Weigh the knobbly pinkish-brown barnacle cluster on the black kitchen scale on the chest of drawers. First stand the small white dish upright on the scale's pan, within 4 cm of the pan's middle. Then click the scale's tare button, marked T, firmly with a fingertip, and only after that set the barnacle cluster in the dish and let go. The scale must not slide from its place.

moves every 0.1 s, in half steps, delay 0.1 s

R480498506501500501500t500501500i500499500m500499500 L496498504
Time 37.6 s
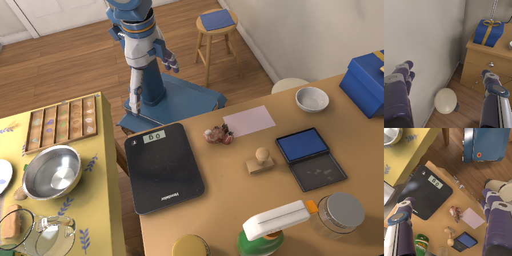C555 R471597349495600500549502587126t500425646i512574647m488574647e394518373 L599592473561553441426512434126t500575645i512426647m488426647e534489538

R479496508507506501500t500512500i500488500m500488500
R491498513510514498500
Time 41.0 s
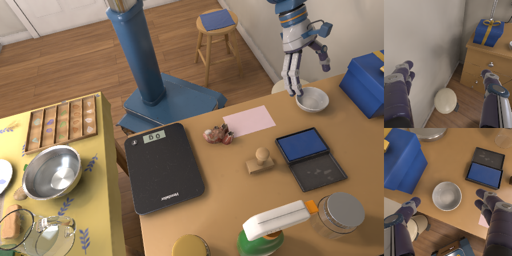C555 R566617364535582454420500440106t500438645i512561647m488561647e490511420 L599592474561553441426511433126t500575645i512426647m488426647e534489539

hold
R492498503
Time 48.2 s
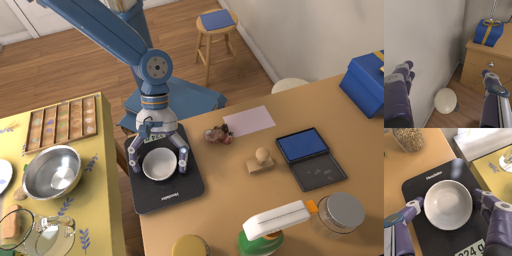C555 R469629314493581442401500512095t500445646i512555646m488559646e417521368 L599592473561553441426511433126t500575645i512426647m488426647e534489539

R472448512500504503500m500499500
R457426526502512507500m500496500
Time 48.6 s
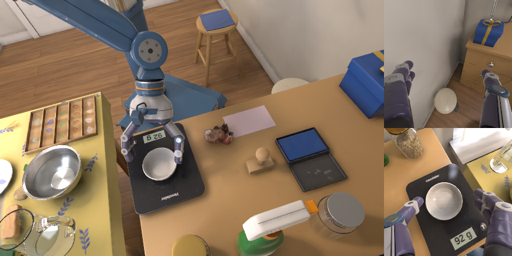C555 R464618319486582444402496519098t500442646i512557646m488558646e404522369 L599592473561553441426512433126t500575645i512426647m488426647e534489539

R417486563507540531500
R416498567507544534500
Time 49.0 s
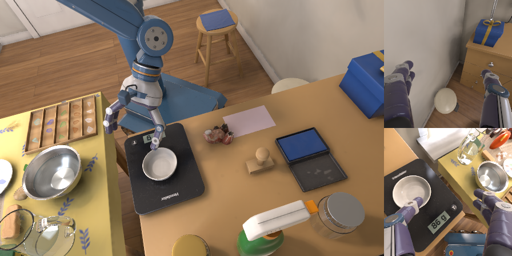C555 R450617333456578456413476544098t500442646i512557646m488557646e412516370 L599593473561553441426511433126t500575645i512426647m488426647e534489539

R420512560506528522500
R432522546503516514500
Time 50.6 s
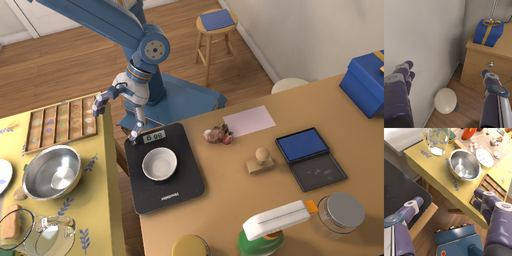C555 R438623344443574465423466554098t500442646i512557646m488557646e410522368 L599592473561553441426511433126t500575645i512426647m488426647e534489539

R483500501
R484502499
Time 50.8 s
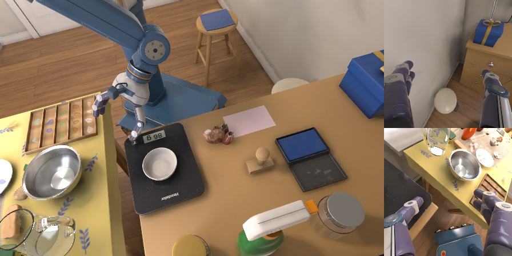C555 R438624344443574465423466554098t500442646i512557646m488557646e411522368 L599592473561553441426511433126t500575645i512426647m488426647e534489539

R486504501
R486506501
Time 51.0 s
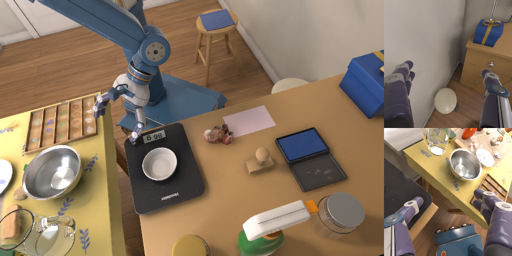C555 R438625343443574465423466554098t500442646i512557646m488557646e412521368 L599592473561553441426511433126t500575645i512426647m488426647e534489539

R486506501
R486506501
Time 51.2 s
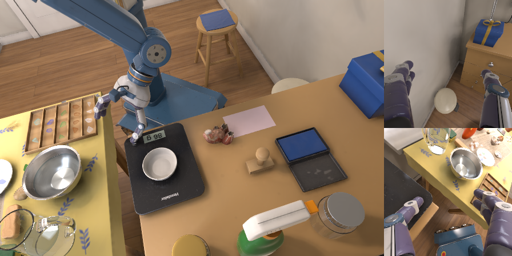C555 R438626343443574465423466554097t500443645i512557646m488557646e414521368 L599592474561553441426511433126t500575645i512426647m488426647e534489539

R485494502 L494498503
R483492501t500498500 L496498502
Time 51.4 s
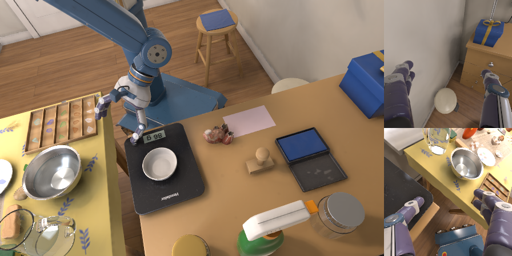C555 R439626344444574464423467554096t500444645i512557646m488557646e414521368 L599592474561553441426511433126t500575645i512426647m488426647e534489538

Rt500497500
hold
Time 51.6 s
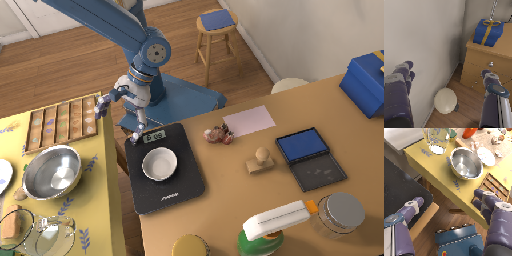C555 R438626343443575465423467554097t500443646i512557646m488557646e413521368 L599592473561553441426512433126t500575645i512426647m488426647e534489538

hold
hold
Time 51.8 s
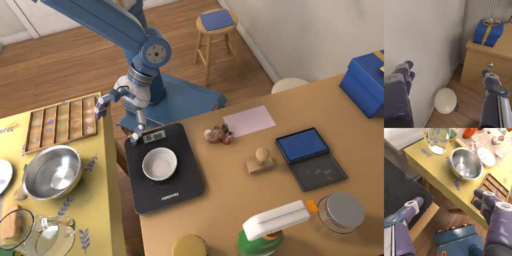C555 R438626343443574465423467554098t500442646i512557646m488557646e413521368 L599592473561553441426511433126t500575645i512426647m488426647e534489538

R483486501
R483478501
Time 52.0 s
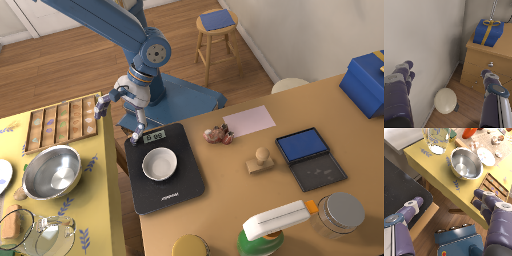C555 R438625344443574465423467554098t500442646i512557646m488557646e413521368 L599592473561553441426511433126t500575645i512426647m488426647e534489538

R483472501
R482472502t500501500
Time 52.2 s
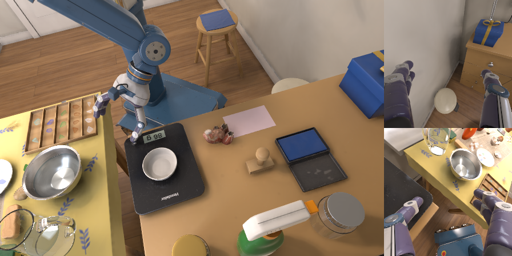C555 R438623344443575465423466554099t500441646i512557646m488557646e410522368 L599592473561553441426511433126t500575645i512426647m488426647e534489538

Rt500501500
hold
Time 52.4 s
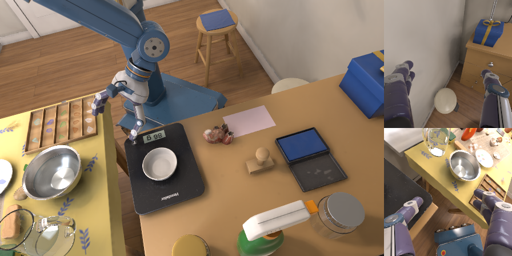C555 R438621344443575465423466554098t500442646i512557646m488557646e408522368 L599592473561553441426511433126t500575645i512426647m488426647e534489538

hold
hold
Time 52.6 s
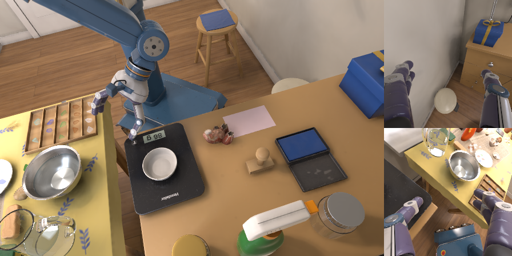C555 R438621344443574465423466554098t500442646i512557646m488557646e408522368 L599592473561553441426511433126t500575645i512426647m488426647e534489538

R497484500t500505500i500495500m500495500
R516476504
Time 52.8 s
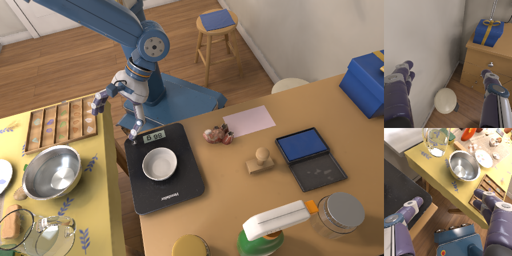C555 R439621344443574465423466554097t500443646i512556646m488557646e410521368 L599592473561553441426512433126t500575645i512426647m488426647e534489538

R548466504
R579462506m500497500
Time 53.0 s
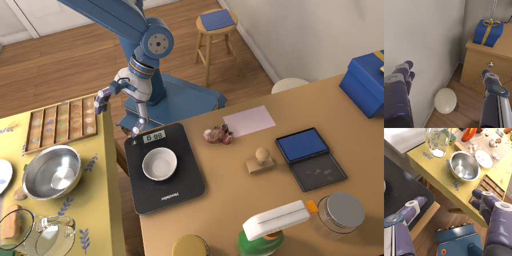C555 R444618344443574465423466554090t500446645i512553646m488553646e421513371 L599592473561553441426512433126t500575645i512426647m488426647e534489538

R602466508m500499500
R611478510500496497500t500501500i500497500m500496500
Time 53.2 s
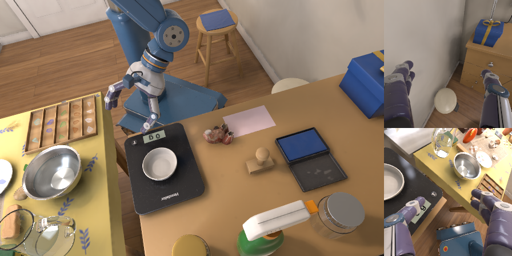C555 R455615344442574465423465554089t500446646i512552646m488552646e438505377 L599592473561553441426512433126t500575645i512426647m488426647e534489538

R605488510500484489500t500499500i500499500m500499500
R594492511499470480500t500501500i500501500m500501500
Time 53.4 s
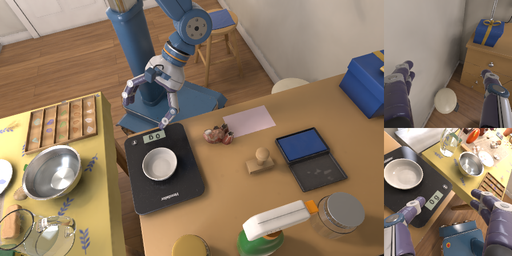C555 R467614345446575462420468551087t500446645i512551646m488551646e452501385 L599593473561553441426511433126t500575645i512426647m488426647e534489538

R578494510499460475500i500501500m500501500
R574494509498454473500t500501500m500501500
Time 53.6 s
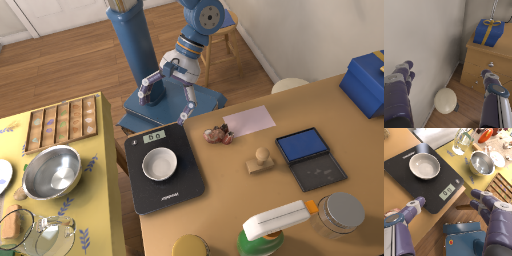C555 R476613346457578455412475539088t500447645i512552646m488552646e456498389 L599592473561553441426511433126t500575645i512426647m488426647e534489538

R568496506498452473500
R570498504498452473500
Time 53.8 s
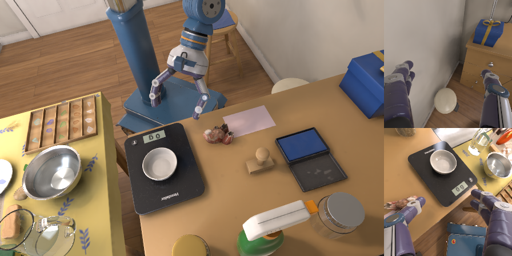C555 R484613346472581448405483525087t500447645i512552646m488552646e457496392 L599592473561553441426512433126t500575645i512426647m488426647e534489538

R569502502498454473500
R565506500498458476500
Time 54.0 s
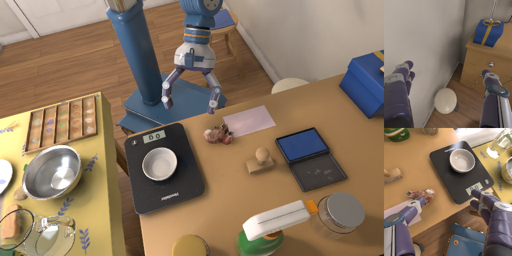C555 R493614346489582444401492509087t500447646i512552646m488552646e456494393 L599592473561553441426511433126t500575645i512426647m488426647e534489538

R549512497499470483500
R534514493500486492500
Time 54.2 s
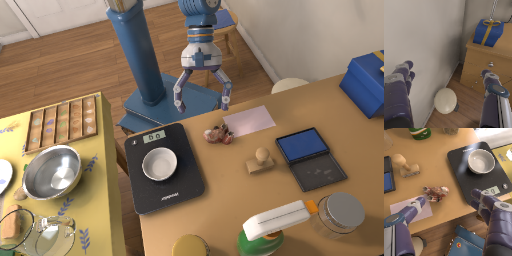C555 R499615346500582443400498497087t500447646i512552646m488552646e457495393 L599592473561553441426511433126t500575645i512426647m488426647e534489538

R517508494
R501502499500498497500
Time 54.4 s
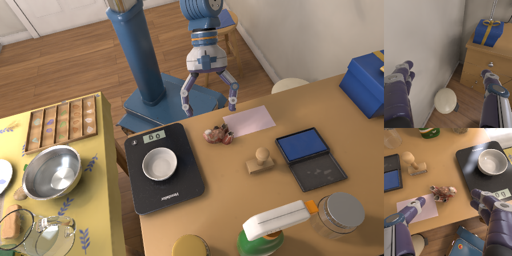C555 R502616345502582443400499495087t500447646i512552646m488552646e459496393 L599592473561553441426511433126t500575645i512426647m488426647e534489538

hold
hold
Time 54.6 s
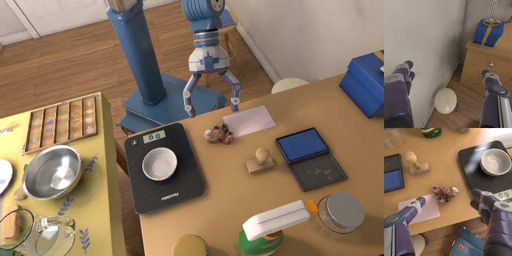C555 R503616345503582443400500495087t500447646i512552646m488552646e458496393 L599593473561553441426511433126t500575645i512426647m488426647e534489538

R493508496t500501500i500499500m500499500
R497518492499498501500
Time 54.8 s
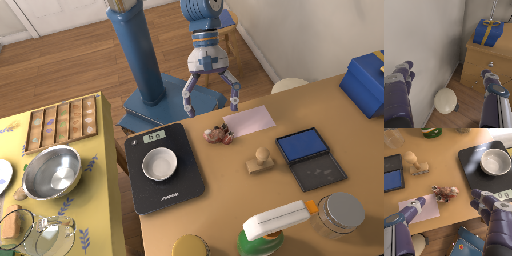C555 R502617345504582443400501495087t500447645i512552646m488552646e459497392 L599592473561553441426512433126t500575645i512426647m488426647e534489538

R497528489499496501500
R495536487499494501500t500501500
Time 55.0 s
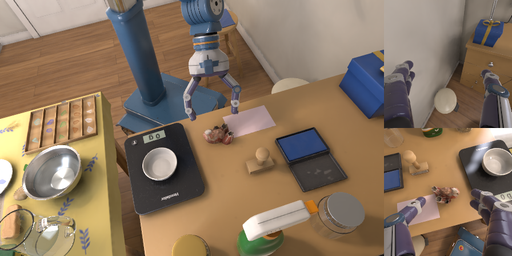C555 R503619344504582443400500493086t500448645i512551646m488551646e460499391 L599592473561553441426511433126t500575645i512426647m488426647e534489538

R494536486500494500500t500504500i500497500m500496500
R492534488500494500500t500503500m500497500
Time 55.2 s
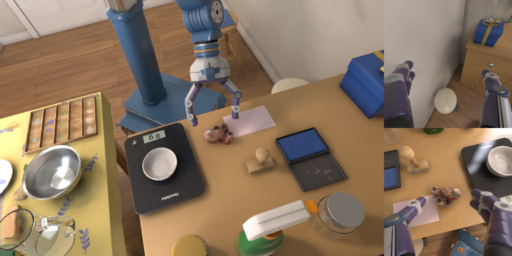C555 R503623342505582443400500491085t500449645i512551646m488550646e461502389 L599593473561553441426511433126t500575645i512426647m488426647e534489538

R492530488t500504500i500496500m500496500
R493528490i500495500m500495500
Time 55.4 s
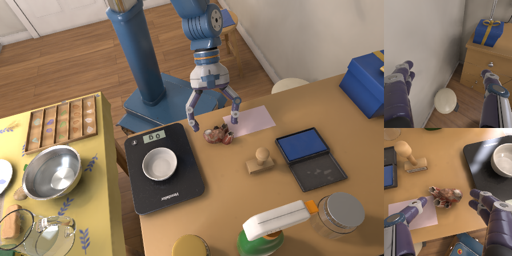C555 R503627340506582443401500489080t500451645i512548646m488548646e462505388 L599592473561553441426511433126t500575645i512426647m488426647e534489538

R494524492t500509500i500488500m500487500
R493518496t500509500i500488500
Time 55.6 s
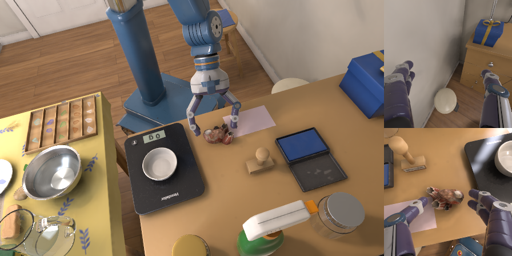C555 R503630339506582443401500489073t500454645i512544646m488544646e463507387 L599592473561553441426511433126t500575645i512426647m488426647e534489538

R491508497t500508500i500495500m500495500
R492502500i500496500m500496500
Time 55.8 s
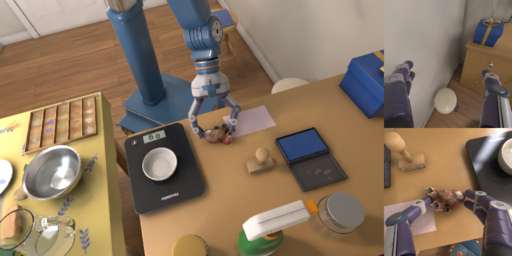C555 R503631339506582443401500489060t500460645i512538646m488537646e463508386 L599592473561553441426511433126t500575645i512426647m488426647e534489538

Rt500504500i500497500
Ri500496500m500496500
Rt500508499i500493499m500494499
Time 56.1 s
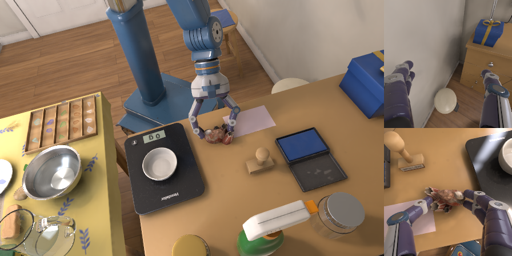C555 R503631339506582443401500489058t500462646i512537647m488536646e463508386 L599592473561553441426511433126t500575645i512426647m488426647e534489538

Rt500511498i500491499m500491499
Rm500492499
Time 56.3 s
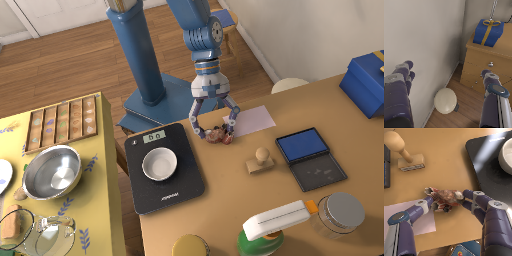C555 R503631339506582443401500489055t500463645i512536646m488535646e463508386 L599592473561553441426511433126t500575645i512426647m488426647e534489538

Rt500511498i500490499m500490499
hold
hold
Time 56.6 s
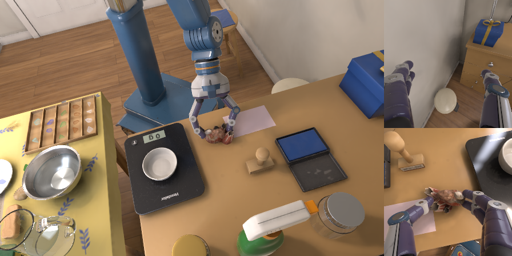C555 R503631339506582443401500489054t500463645i512535646m488534646e463508386 L599592473561553441426511433126t500575645i512426647m488426647e534489538

R492486500
R490468499
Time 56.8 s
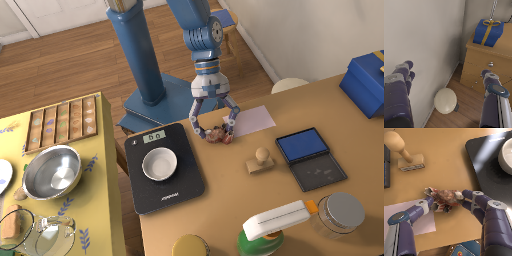C555 R503630339506582443401500489054t500463645i512534647m488534647e463508387 L599592473561553441426511433126t500575645i512426647m488426647e534489538

R484440496
R477420492499504501500
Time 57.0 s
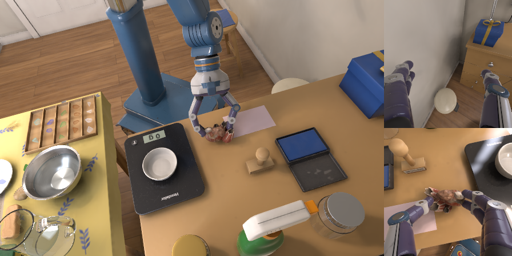C555 R503625339506582443401500489054t500463645i512534647m488534647e459504386 L599593473561553441426511433126t500575645i512426647m488426647e534489538

R457418482499514501500
R437434468500522500500
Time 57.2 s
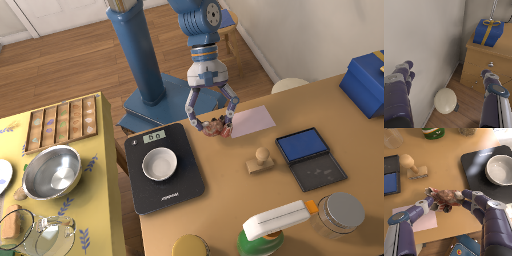C555 R500616337504582442400500492054t500463645i512534647m488534647e451499386 L599592473561553441426511433126t500575645i512426647m488426647e534489538

R419460455500528500500
R406482448500530503500
